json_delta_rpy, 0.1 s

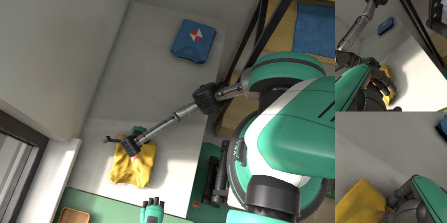R 441 -37 17, -2 21 -98, 4 -98 -21, 1, tips 15 36 126, 22 53 126, 2 51 127, -13 47 122, -28 49 110. L 275 219 149, 2 -14 -99, -10 99 -14, 28, tips 15 -25 124, 21 -68 125, 4 -69 125, -12 -69 122, -28 -71 109. Base. Camera 247 194 1199, 8 -32 -94, -97 -24 0

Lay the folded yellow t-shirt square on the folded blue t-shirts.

{"right": {"position": {"x": 0.0, "y": -1.5, "z": 1.8}, "rotation": {"roll": 0.5, "pitch": 0.1, "yaw": -0.2}, "grip": 0.00}}
